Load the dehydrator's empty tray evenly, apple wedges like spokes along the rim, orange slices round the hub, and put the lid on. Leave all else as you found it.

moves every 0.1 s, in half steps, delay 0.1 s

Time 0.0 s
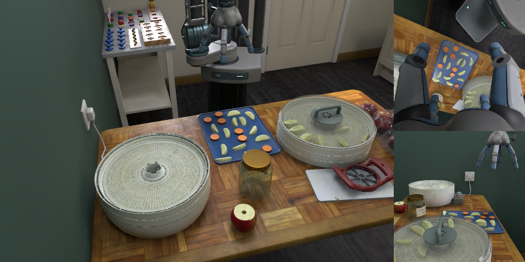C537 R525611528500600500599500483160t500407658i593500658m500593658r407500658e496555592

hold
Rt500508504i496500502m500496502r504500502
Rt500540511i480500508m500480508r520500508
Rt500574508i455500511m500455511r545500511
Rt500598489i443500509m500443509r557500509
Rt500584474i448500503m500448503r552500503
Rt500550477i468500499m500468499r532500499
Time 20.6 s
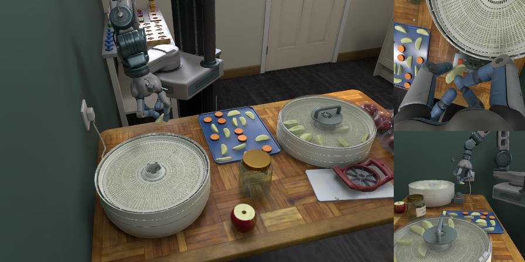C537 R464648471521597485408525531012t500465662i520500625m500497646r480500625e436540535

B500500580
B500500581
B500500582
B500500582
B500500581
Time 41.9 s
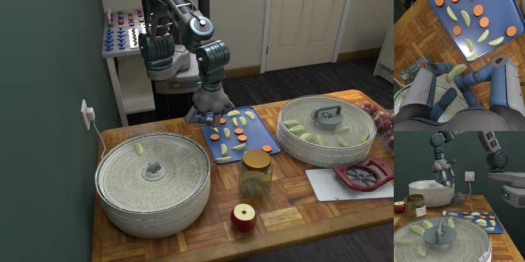C537 R505645453494598516544518412012t500465663i520500625m500497647r479500625e477551499

R449492464501462504500
R449498464501462504500
R452504465502462506500
R454514468502466506500
R459524472503470505500
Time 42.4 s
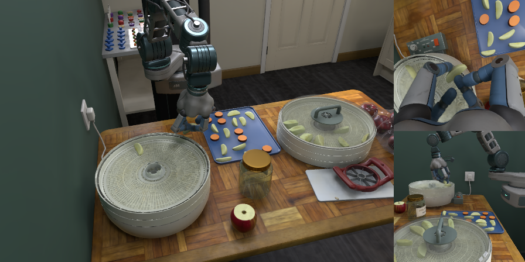C537 R492643444485598514570521432012t500465663i520500625m500497647r479500625e475554496

R466538475502476503500
R475546481502480503500
R484546487499486503500
R491540494
R494528499498498501500
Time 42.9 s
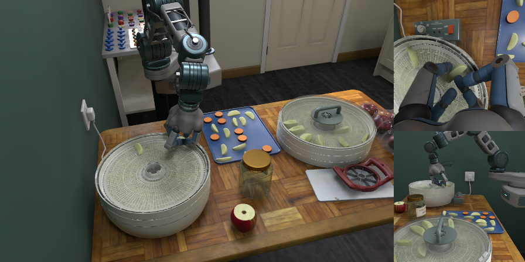C537 R484653438480597513582524448012t500465663i520500625m500497647r479500625e476559490

R500518500
hold
Rm500499500
R500504500
hold
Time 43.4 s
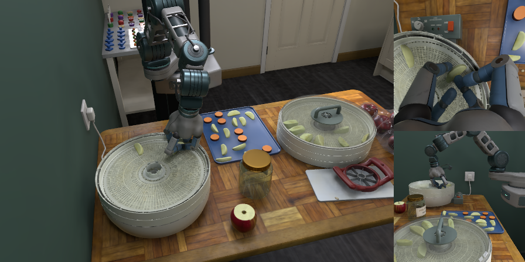C537 R483657438479597512583525449012t500465663i520500625m500497647r479500625e476560489

Rm500497498
Rm500496497
Rt500497499
Rm500496497
Rt500497499m500496497
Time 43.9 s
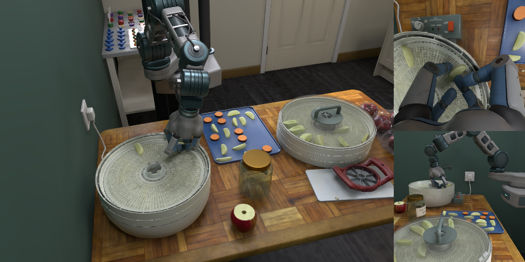C537 R483657438479597512583525449013t500465663i520500625m500497647r479500625e477560489

Rt500497499
Rt500497499m500499499
Rt500497499m500501500
Rt500497499m500502501
Rt500497499
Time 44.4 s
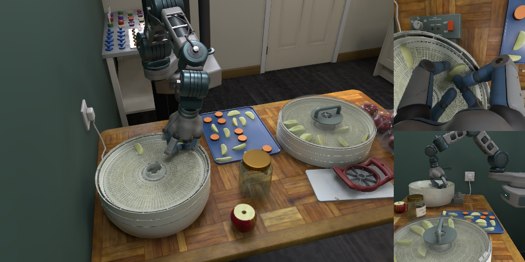C537 R483657438479597512583524449016t500459661i520500625m500494645r479500625e476560489

Rt500497499
Rt500497499m500501501
Rt500497499
Rt500497499
Rt500499498
R500498500
R501490502
R502478506500498500500
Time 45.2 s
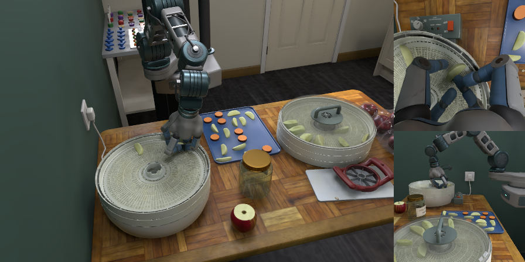C537 R483657438479597512583524449022t500454658i520500625m500496647r479500625e476560489

R507466517500494500500
R517460532500488500500
R531470559501480502500e498472550
R541490581499472503500
R545512595499468503500
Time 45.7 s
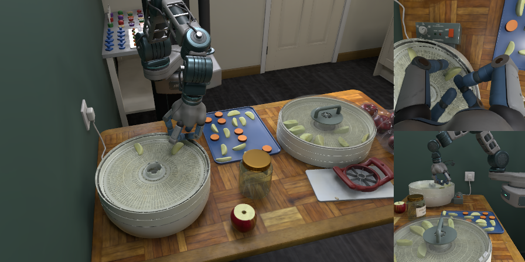C537 R487650445478597510587524456022t500454657i521500625m500496647r479500625e476555497

R550526599499466503500
R552538600501464504500
R550544599502466503500
R549548597502468503500
R548550595502468503500
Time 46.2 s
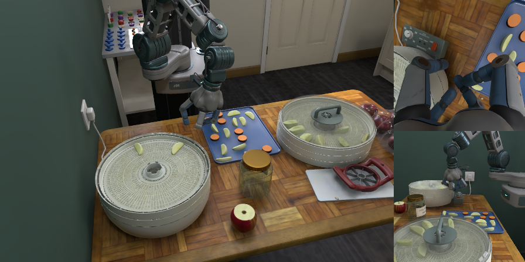C537 R499657470473596502595527484022t500454657i520500625m500496647r479500625e480549510

R547554594501468504500
R546556589502468506500
R543556584503470505500
R539552578503474505500
R532544565502478503500
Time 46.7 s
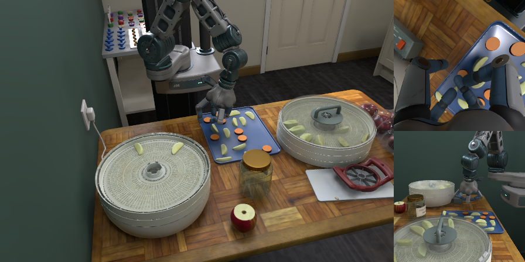C537 R511671494469595494594532512022t500454657i520500625m500496647r479500625e494551518

R527536550502482503500
R517526532501490502500e526518514
R510518518500494500500
R503508508
hold
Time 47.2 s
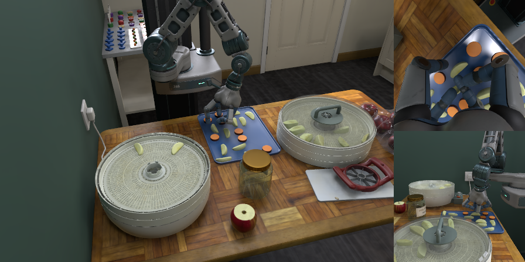C537 R517680506467594490591534525022t500454657i520500625m500496647r479500625e505556523

hold
hold
R501510502
R502520503501498502500
R504528502
R503530501
